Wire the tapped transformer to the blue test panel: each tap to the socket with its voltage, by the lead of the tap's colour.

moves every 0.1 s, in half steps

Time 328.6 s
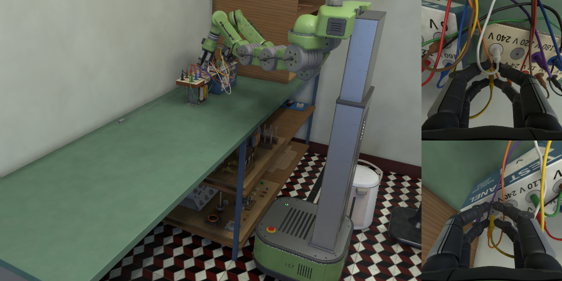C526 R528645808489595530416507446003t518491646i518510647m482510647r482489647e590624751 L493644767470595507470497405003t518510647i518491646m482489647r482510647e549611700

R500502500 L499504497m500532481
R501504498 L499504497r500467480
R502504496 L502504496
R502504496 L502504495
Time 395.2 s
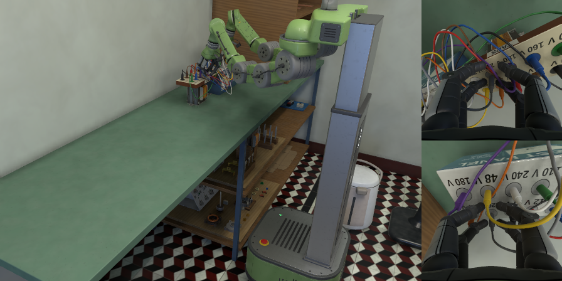C526 R518647816475595517447501415019t518481645i518516646m482515646r482485646e578619751 L498648748482595524416498446019t518517646i518482646m482484646r482516646e542625673

Rt500499502r500498501 L502498496i500499501
Rt500500502 Li500500501
Rt500501501 Li500501502
Rt500502501 Li500501501
Li500502501r500500501
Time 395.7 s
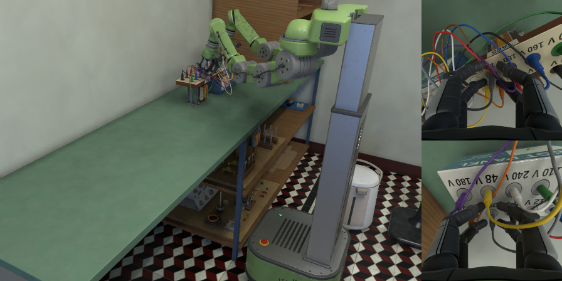C526 R518646816475595517447501415018t518483647i518517646m482516647r482484646e578619751 L498648748482595524416498446017t518515647i518482647m482484646r482517646e542625673

Rt500502500i500499500 Li500502500
Rt500501500r500500501 Li500502500
Rt500501500 Li500503500
Lr500499500
Lr500498500
Ri500499501 Li500503499
Li500503499
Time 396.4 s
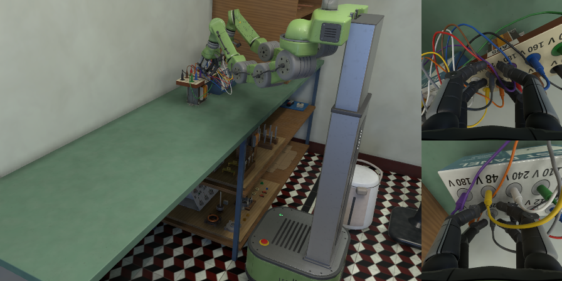C526 R518646816475595517447501415015t518485647i518516647m482516647r482484647e578618751 L498648748482595524416498446016t518515647i518483647m482484646r482516647e542625673

R501496498r500500499 L502496496i500503499
R499474497i500499500 L501472498501500498500i500503499
R497456497496500500500 L500450500500500496500i500502499r500499499
R498462495i500500499 L498458499i500499500
